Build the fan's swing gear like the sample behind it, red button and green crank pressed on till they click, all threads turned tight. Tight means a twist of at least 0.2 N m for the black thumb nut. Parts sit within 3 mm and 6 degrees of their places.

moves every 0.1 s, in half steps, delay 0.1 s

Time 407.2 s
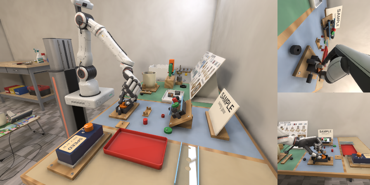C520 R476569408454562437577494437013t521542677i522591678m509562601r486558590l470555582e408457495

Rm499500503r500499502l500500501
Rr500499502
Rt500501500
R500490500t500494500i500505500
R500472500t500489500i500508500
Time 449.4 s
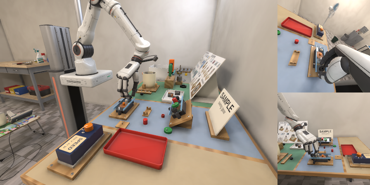C520 R484566425500600501435501424025t521543676i534589678m509589678r486557594l470556584e438427481

R496500502497392499500t500504500i500495500m500495500
R496502502497400499500t500499500i500495500m500494500
R494502505499438498500i500495500m500494500
Ri500495500m500500499
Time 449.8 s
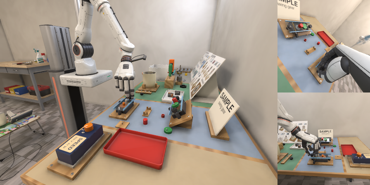C520 R483566425500600500503500400018t523544677i534583678m509583679r486557594l470555584e424419486

R496500502500496500500t499504499i500498499m500497498
R499500503t500510498i499496498m500495497r500501497l500500498
Rt501515496i498493497m499492497r500500496l501500496
R498498501500508500500t501515496i498492497m499491497r500500496l501501496
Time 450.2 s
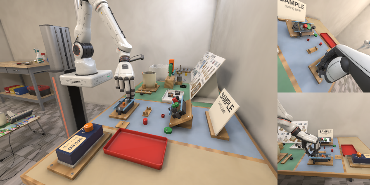C520 R483566426500600500507500400016t522545676i534583678m509583678r486557593l470556583e421419486

R499498498499544498500r500500496l501501496
R499498498499582498500r500500496l501501496
R500498500500602500500t501515496r500500496
R502498499501606502500r500501496l500501497
